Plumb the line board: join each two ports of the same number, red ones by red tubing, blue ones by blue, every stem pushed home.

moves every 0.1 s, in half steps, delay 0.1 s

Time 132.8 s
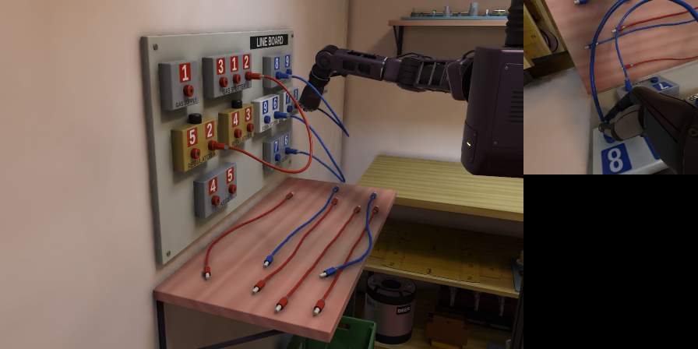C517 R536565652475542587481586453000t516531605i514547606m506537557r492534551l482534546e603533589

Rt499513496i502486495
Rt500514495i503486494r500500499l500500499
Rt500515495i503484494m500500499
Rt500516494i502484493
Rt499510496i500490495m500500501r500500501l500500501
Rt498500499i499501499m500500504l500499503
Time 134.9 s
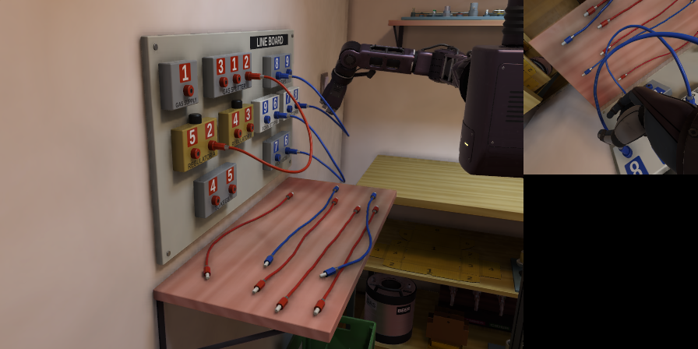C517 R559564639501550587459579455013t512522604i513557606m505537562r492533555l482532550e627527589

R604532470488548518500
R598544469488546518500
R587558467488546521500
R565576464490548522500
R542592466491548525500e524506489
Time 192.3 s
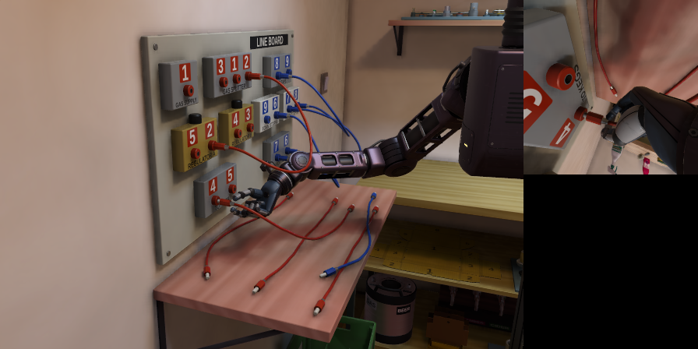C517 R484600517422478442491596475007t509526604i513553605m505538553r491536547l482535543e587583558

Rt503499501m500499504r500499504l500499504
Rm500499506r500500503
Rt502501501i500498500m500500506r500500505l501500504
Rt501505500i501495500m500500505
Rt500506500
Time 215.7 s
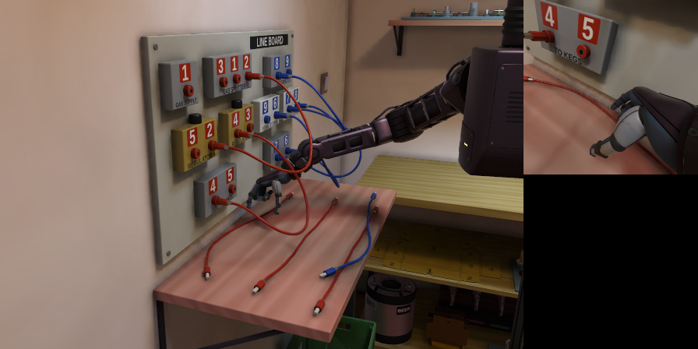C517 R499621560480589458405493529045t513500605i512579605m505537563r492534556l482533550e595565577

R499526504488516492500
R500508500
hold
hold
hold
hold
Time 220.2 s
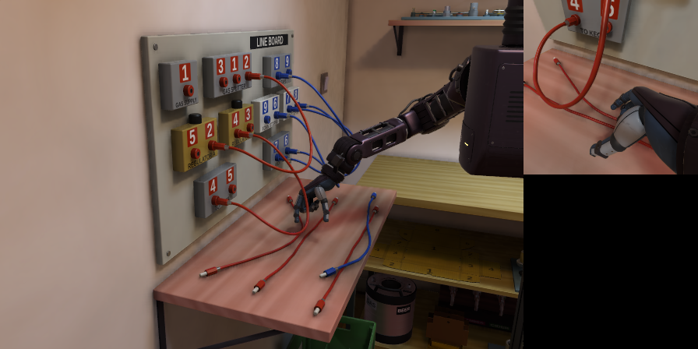C517 R531620543497585447409520537045t513500605i513579605m505537563r492534556l482533550e614560583

hold
R498500499
hold
R499500497
hold
R504500493t500504499i500494500
R520498477502500501500t500510499i500488500
R538496453502500504500t499510500i500488500
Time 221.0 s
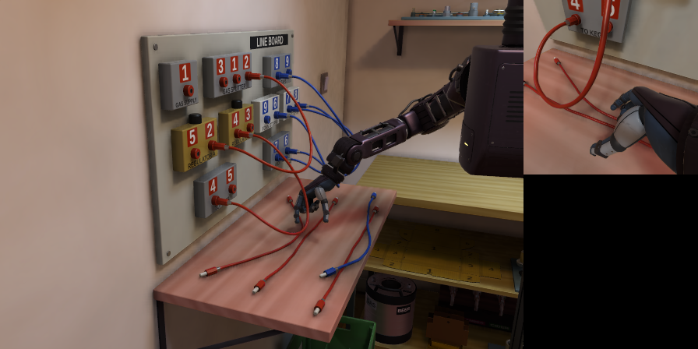C517 R531620543497585447409520537041t513502605i513576605m505537563r492534556l482533550e614560583

R553496427504498505500t499511500i500488500
R557498411506498506500t500510500i500488500
R550498399509498508500t500508500i500495500
R541500391509496511500t500508500i500495500
R525502387509496511500t500501500i500495499e494582443
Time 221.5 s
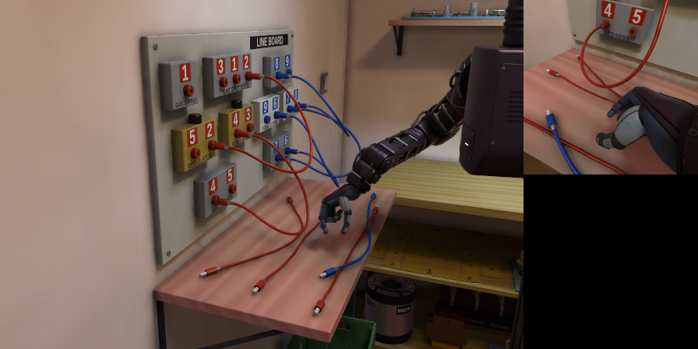C517 R544619522492587452408512537019t512517605i513560605m505537563r492534556l482533550e620567579

R510506384509496511500t501509498i502485497m500500498r500500498l500500498e481590427
R491506384510496514500t500502499i500497499m500500499r499500500l500500499e470594411
R477508386512498515500t501512497i501491497m500500498r500500499l500500499e465586400
R465510390512498515500t501519494i502486494m500500497r500500498l500500498
R455512394510498514500t502522492i503481492l501500498
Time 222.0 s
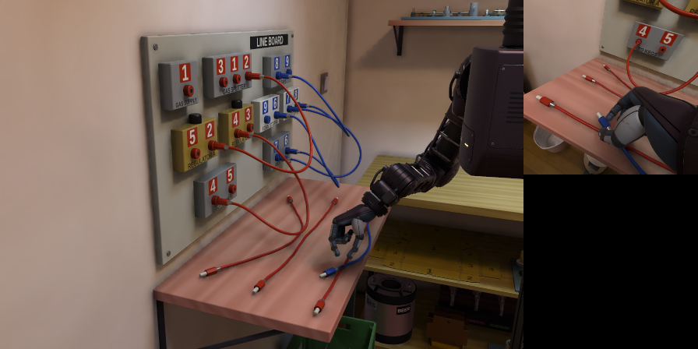C517 R543621493483590460406498535004t513526603i514549603m505537561r492534555l482533549e615590559

R448512398510500514500t499492503i498511504m500500502r500500501l500500501
R439512404510500514500i497515505
R430510410507502514500i495514504
R420510421506504513500
R408506446504506512500
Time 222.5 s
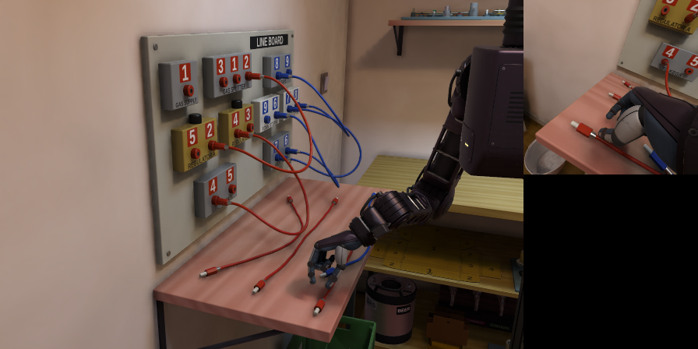C517 R527624469472590467408484535011t512523605i513556606m505537562r492534555l482533550e603601532

R398502476502506511500
R398496516501510510500e441484485
R404492551497514508500e448480509
R413490574492518504500e460480521
R420490584490522501500e466480523
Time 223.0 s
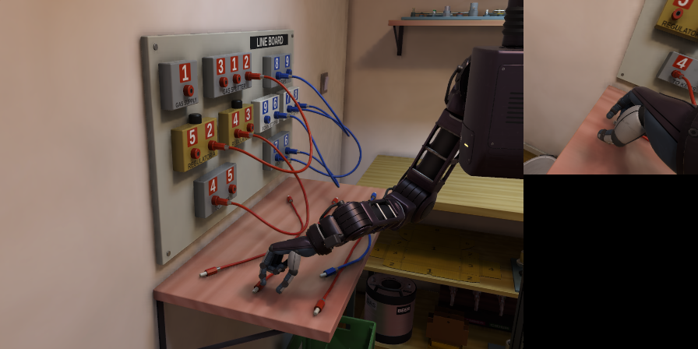C517 R502623470462588471413476543012t512522605i513556606m505537562r492534555l482533550e588599521

R424494586488526497500
R424500586484530494500
R430506581482534491500
R436512578481536485500
R448514564481532485500
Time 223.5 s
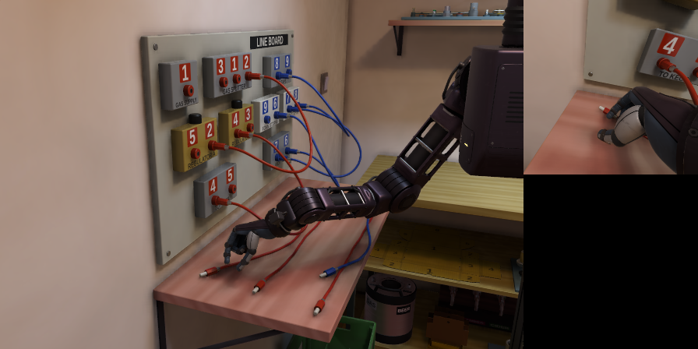C517 R482624492459586470426488566012t512522605i513556606m505537562r492534555l482533550e578594524

R463514545484526487500
R482508524493516493500
hold
hold
R502498497500500500500
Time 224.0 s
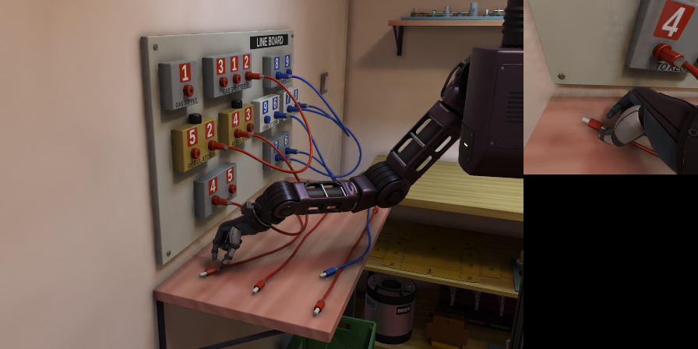C517 R476626500461586468437500578012t512522605i513556606m505537562r492534555l482533550e571590522

hold
hold
hold
hold
R503500499
hold
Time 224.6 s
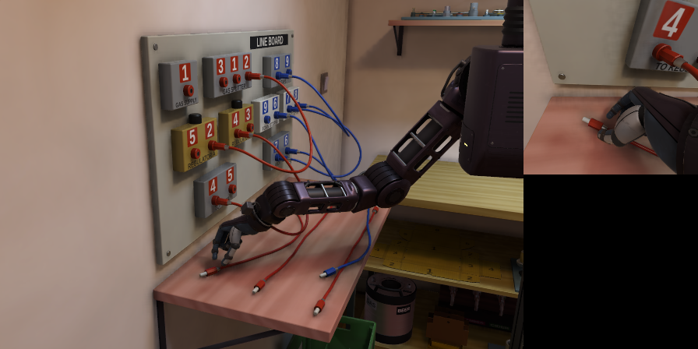C517 R476626500461586468437500578012t512522605i513556606m505537562r492534555l482533550e571590522

R504498498
hold
hold
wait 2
R487510494
R476522489501502498500
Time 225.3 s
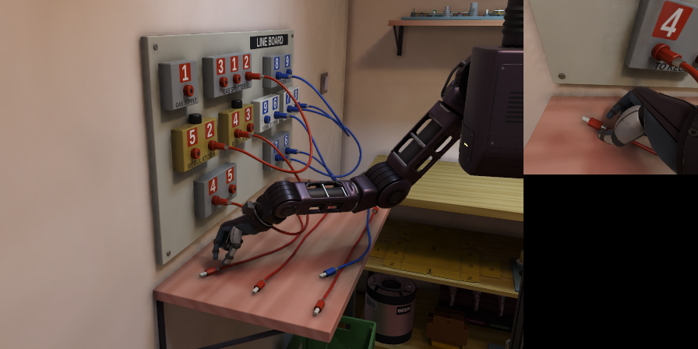C517 R476626500461586468437500578012t512522605i513556606m505537562r492534555l482533550e572590522

R477528487
R485526490
R495516497
R500504500
hold
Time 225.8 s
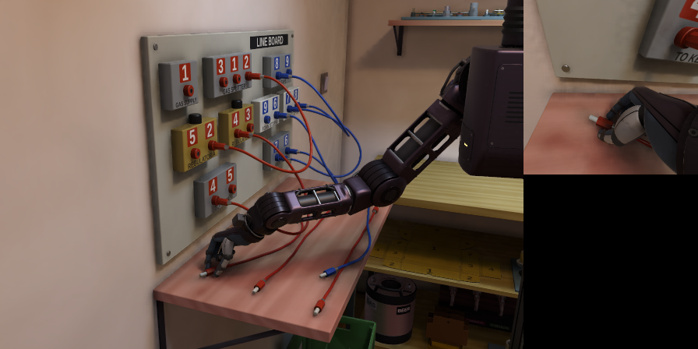C517 R472632498461587469437500578012t512521605i513556606m505537562r492534555l482533550e567587517

hold
Rt500507500i500494500
hold
Rt500507500i500494500
Rt500507500i501493500
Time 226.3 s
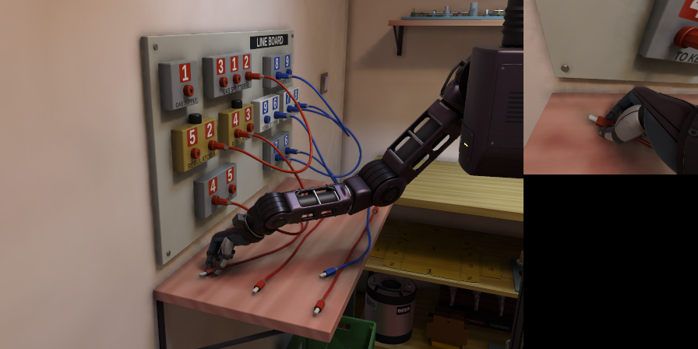C517 R472632499461587469437500578005t513526605i513552606m505537562r492534555l482533550e567587517

Rt500506498i501494498
Rt502515494i503485494m500500498r500500498l501500499
Rt503524489i505477488m500500497l501500498
Rt503526488i505475488r500500497
Rt503523490i504478490m500500497l501500498
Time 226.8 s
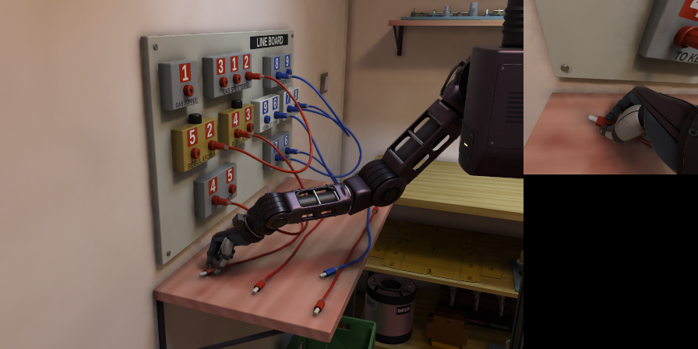C517 R472632499461587469438500578002t513528604i513550605m505537560r492534554l482533548e567587517

Rt502515495i503486495r500500498l500500498
Rt501511496i502489496m500500497r500500498
Rr500500498l500500498
Rm500500497r500500498
R502498497t502513496i502487495r500500498l500501498e498500506
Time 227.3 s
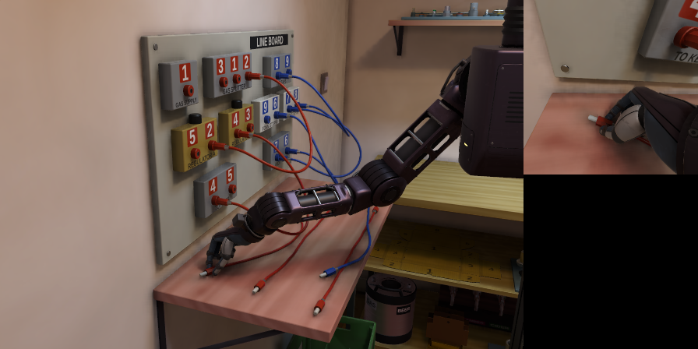C517 R472632499461587469438500578003t513528604i514550605m505537557r492534551l482533546e567587517

R514492486494502501500t502514495i502486495m500500498r500500498e509508508
R529482474488502504500m500500498r500501498l500501498
R548474457473504504500t502515495
R563466445461504505500t502516495i503485494m500501498l500501499
R570460438451504506500t502519493i503482492r499501499
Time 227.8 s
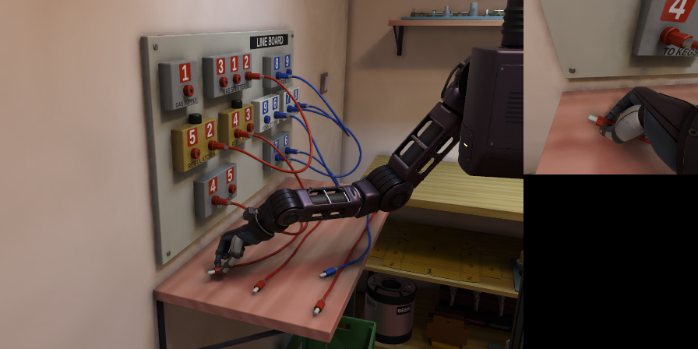C517 R478628492459581458439510579003t513528604i513550605m506537554r492534548l482534543e572591519

R572456435446504505500t503522491i504479490e559532515
R576450440445504504500t503524489i504476488e548520539
R578444451446504502500t504527488i505474487r500501499e542510559
R579436478447502501500t504530486i506472485e544504568
R577430503448502499500e553504564
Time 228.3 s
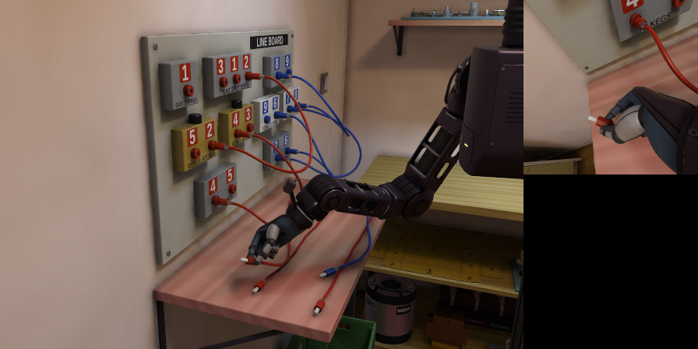C517 R497614477453552428442543569003t513529604i514550605m506538552r491535547l482535543e587598525

R575426524449500497500e560504561
R572424536450500496500e564500559
R568426545451500494500e560492561
R565426550452500492500e561486564
R560426554455500492500e558480565
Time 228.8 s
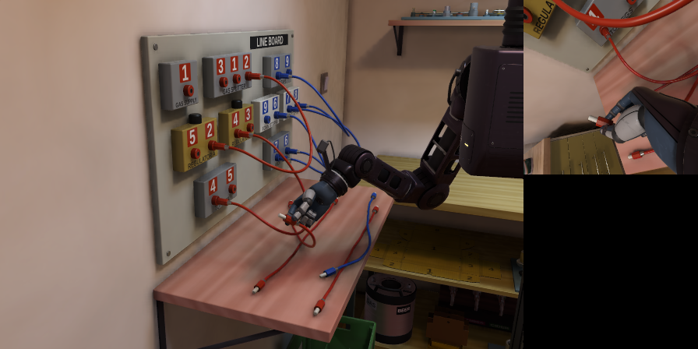C517 R517594485454518413444570544002t512529604i513550605m506538552r492536547l482535543e602598541

R559426556456502490500e555472565
R553424557457502488500
R547420560460502488500
R537416563461502486500
R525414564462502485500
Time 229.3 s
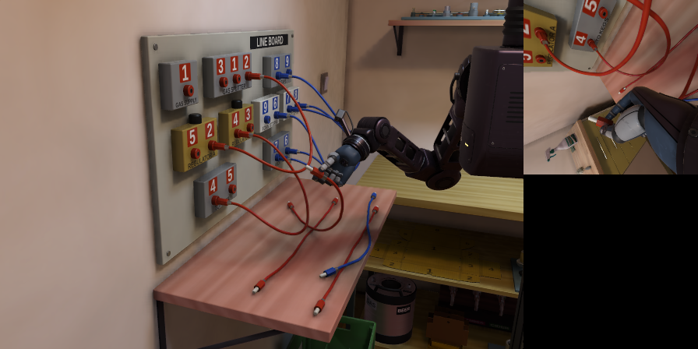C517 R531573500452490413453587516002t512529604i513550605m506538552r492536547l482535543e615591557

R504412563466502482500
R485410559469504482500
R457416553470506480500e451452544
R436424546471508478500t506529485
R420434538475510476500
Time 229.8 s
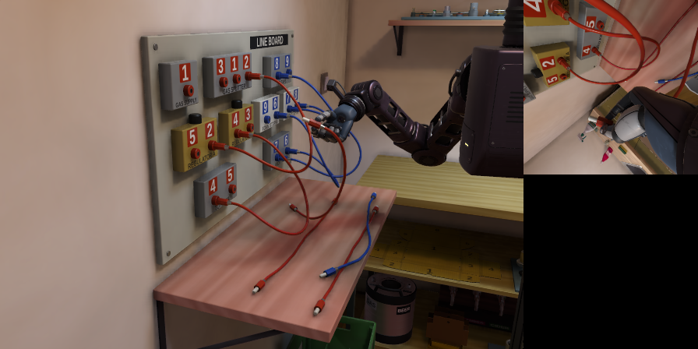C517 R528551516446474420469594491002t512529604i513550605m506538552r492536547l482535543e612579570

R411440532478512476500
R408446530481514475500e411452508
R406450529484516473500e418438511
R411460530487518472500e432428515
R415466530491518475500e438434507
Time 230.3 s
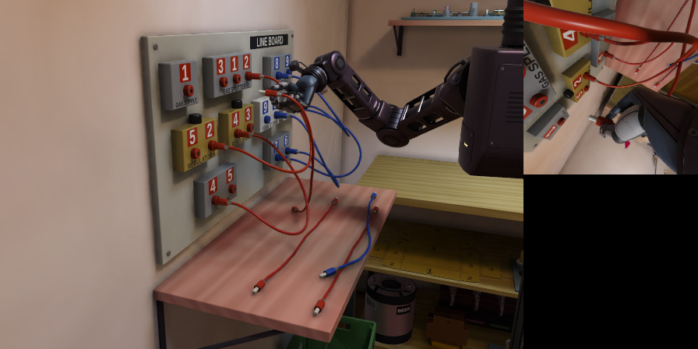C517 R504536525432475431489596476002t513529604i513550605m506538552r492536547l482535543e589567574

R430478526495516482500e451446501
R448488516499512487500e468460501
R473496508e487478501
Rt504526488i506474487e497494501
R501500498500502500500t503518493i504481492r500501500
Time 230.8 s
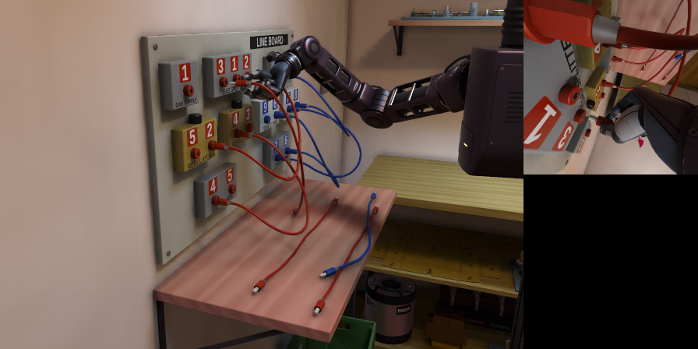C517 R490532531423482439499596473002t513529604i513550605m506538552r492536547l482535543e578554575

Rt502513496i502486495
hold
R501500496500500500500
R501500496502500504500
R496500495508502517500
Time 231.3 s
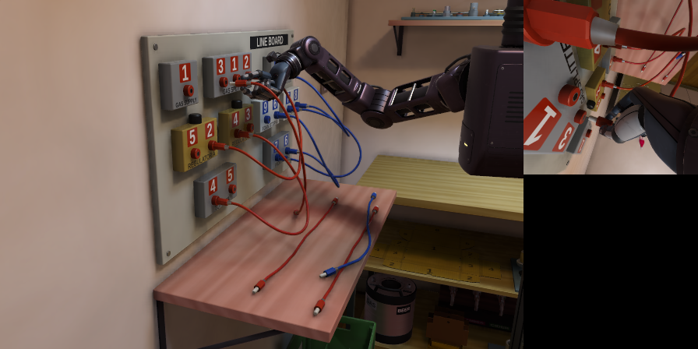C517 R490533531422482440498596473003t513528605i513550605m506538552r492537547l482535543e578554574

R493500496509504525500
R493500496508502517500
R494500498503500507500
R493498500
R493500500
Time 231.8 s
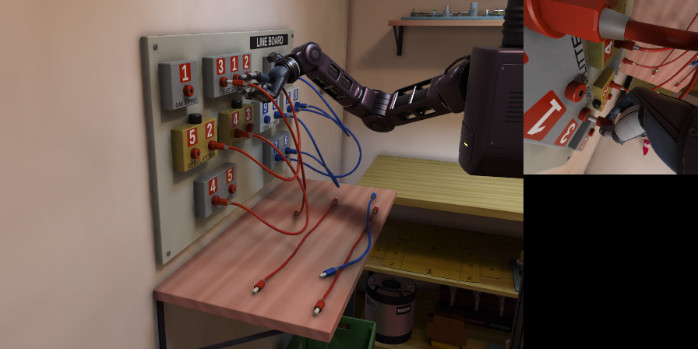C517 R488533531424475440486596478003t513528605i513550605m506538552r492537547l482535543e579557574

R493498500
R494498501
hold
R498500499t502516494i503484494
Rt503519493i504481492
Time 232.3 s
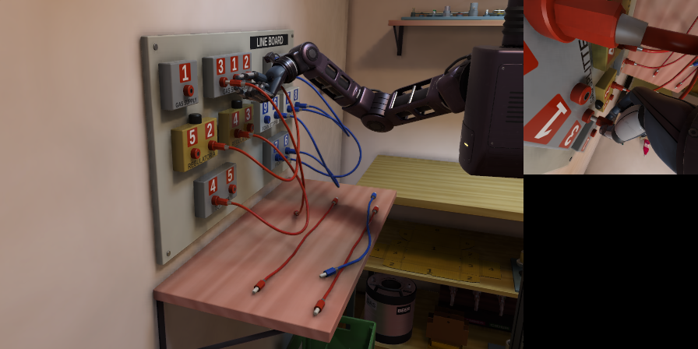C517 R486533532424475440486596478003t513528605i513550605m506538552r492537547l482535543e578556573

Rt503522491i504478490
Rt504524489i505476488
R497498498499500497500t504528486i506472485
R490498501497500493500t505531484i507469482
R486500503497498491500i507469482
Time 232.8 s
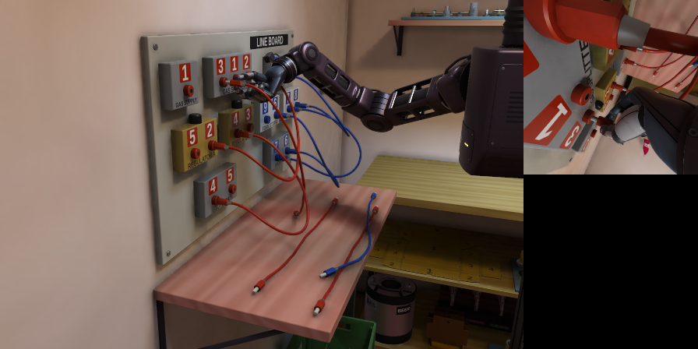C517 R486533532424476440487597477002t512529604i513550605m506538552r492537547l482535543e578556573

R482500505497498491500
R482502505497498493500
hold
hold
R492500502t508529485i506470483
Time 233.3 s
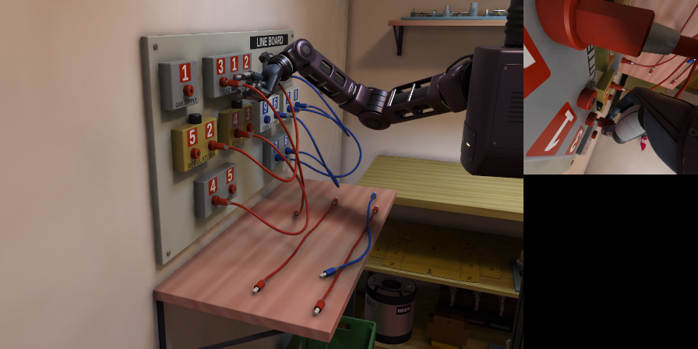C517 R485533532424478439493597475002t510530604i513550605m506538552r492537547l482535543e575555572

R497500498503504507500t504515495i503485494
R503500495506506513500t500499500i500501500
R503500495504504512500t499498500i499502500
Rt499496500i499503500
R507498493502500501500
